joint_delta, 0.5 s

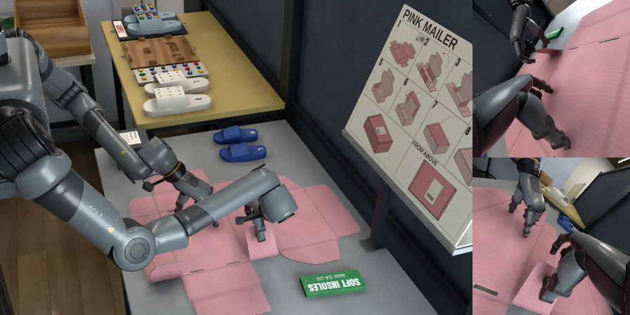R joints 29 13 -13 73 62 -78 -67, 590 -75 55, 3 17 -99, 12 98 17, 31, tips 18 14 110, 27 80 111, 6 44 75, -13 40 67. L joints 22 44 -68 109 4 -49 48, 472 57 17, 8 7 -99, -83 56 -3, 67, tips 18 12 121, 28 -98 125, 6 -44 75, -13 -40 67. Torso joints 742. Base. Camera 153 -1181 1053, 27 79 -55, 95 -32 1

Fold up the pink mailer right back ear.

R474528486544522501514501t499499501i500500500m500500500r500500500 L497491494479494508500486t500495501i499509502m500500500r500501500 B500500500
